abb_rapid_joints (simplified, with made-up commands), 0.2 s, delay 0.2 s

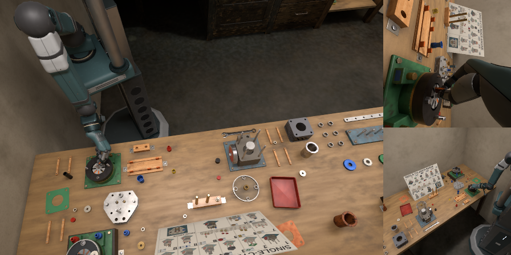R joints -75 40 135 -53 -49, 204 474 88, 56 33 -76, -38 92 12, 0, tips 17 41 125, 18 55 126, 7 45 62. Torso joints 674. Base. Camera 50 987 1014, -25 -42 -87, -85 52 -1
MoveAbsJ [-74.9,40.5,134.8,-53.2,-49.5], v10, fine, tool0;
g_MoveTo 0.0;
Set_thumb [17.4,40.5,124.5];
Set_index [17.9,55.1,125.9];
Set_middle [6.7,45.0,62.3];
Set_torso [674.2];
Set_base [0.0,0.0,0.0];

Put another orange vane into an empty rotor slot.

MoveAbsJ [-74.9,42.4,134.3,-55.1,-49.4], v40, fine, tool0;
Set_thumb [20.3,54.7,119.4];
Set_index [18.6,42.0,120.5];
Set_middle [6.7,45.0,62.2];
